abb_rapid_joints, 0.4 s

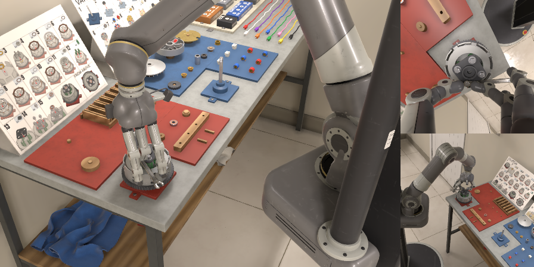R joints -2 30 44 110 -42 58 -129, 458 310 110, 0 2 -100, -99 13 0, 13, tips 0 -19 158, 30 95 176, 0 17 161, -30 95 176. Torso joints 754. Base. Camera -366 689 862, 65 -45 -61, -57 -82 1
MoveAbsJ [-1.8,29.8,43.8,110.5,-41.6,57.6,-128.6], vmax, fine, tool0;
g_MoveTo 12.8;
Set_thumb [0.0,-19.0,158.4];
Set_index [30.3,94.8,176.0];
Set_middle [0.0,17.2,161.2];
Set_ring [-30.3,94.8,176.2];
Set_torso [753.7];
Set_base [0.0,0.0,0.0];

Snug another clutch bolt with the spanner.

MoveAbsJ [-2.6,29.2,43.5,110.7,-42.3,57.4,-127.9], vmax, fine, tool0;
g_MoveTo 14.4;
Set_thumb [0.0,-20.0,157.5];
Set_index [30.3,118.9,161.1];
Set_middle [0.0,18.2,160.2];
Set_ring [-30.3,118.9,161.4];
